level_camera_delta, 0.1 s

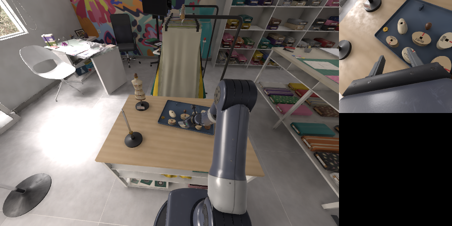R 103 666 576, -47 69 55, 77 1 64, 64. Base. Head 6 45. Camera 1534, 0 71 70, 100 0 0

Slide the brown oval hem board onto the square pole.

R546507511499519499500
